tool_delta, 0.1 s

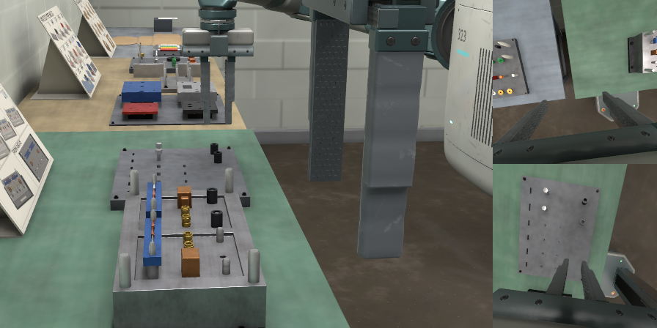R -50 313 1320, 0 100 -1, 99 0 12, 29. L 70 157 445, 0 100 0, -12 0 99, 128. Base. Camera 435, 0 29 96, 100 -1 0

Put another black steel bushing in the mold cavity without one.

R565506524500501500500 L500500500500500500500 B500500500
